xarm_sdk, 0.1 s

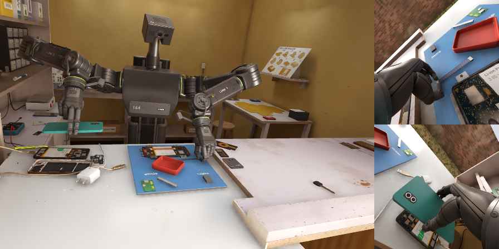R 518 -238 103, 2 -8 -100, 99 14 1, 72, tips 13 -3 105, 20 82 105, 5 82 106, -9 36 47, -19 35 43. L 528 170 6, 1 -4 -100, -97 -25 0, 3, tips 15 -28 90, 15 -51 92, 6 -36 62, -8 -34 53, -18 -33 48. Base. Camera 1260 -37 375, -93 19 -31, 16 98 12
right.set_servo_cartesian([518.4, -238.3, 102.8, 179.4, 4.7, 98.2])
right.set_gripper_position(762)
right.move_thumb(12.6, -3.0, 104.9)
right.move_index(20.3, 81.7, 105.5)
right.move_middle(5.4, 82.0, 106.0)
right.move_ring(-8.9, 35.8, 46.6)
right.move_little(-18.6, 35.4, 42.8)
left.set_servo_cartesian([528.1, 170.5, 5.6, 180.0, -2.6, -75.8])
left.set_gripper_position(31)
left.move_thumb(14.7, -28.0, 90.4)
left.move_index(15.2, -50.8, 91.9)
left.move_middle(5.5, -36.3, 61.6)
left.move_ring(-8.1, -33.5, 53.3)
left.move_little(-18.3, -33.2, 48.4)
base.move(0.0, 0.0, 0.0)

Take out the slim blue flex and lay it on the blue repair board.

right.set_servo_cartesian([518.4, -238.3, 102.9, 179.4, 4.7, 98.2])
right.set_gripper_position(601)
right.move_thumb(14.8, 32.3, 103.7)
right.move_index(18.3, 63.7, 106.4)
right.move_middle(4.9, 65.1, 105.0)
right.move_ring(-9.0, 36.0, 46.3)
right.move_little(-18.1, 34.7, 42.6)
left.set_servo_cartesian([528.1, 170.4, 5.7, 180.0, -2.6, -75.8])
left.set_gripper_position(32)
left.move_thumb(14.9, -27.5, 90.5)
left.move_middle(5.5, -36.7, 62.4)
left.move_ring(-8.1, -33.5, 55.3)
left.move_little(-18.2, -33.7, 48.8)
base.move(0.0, 0.1, 0.0)
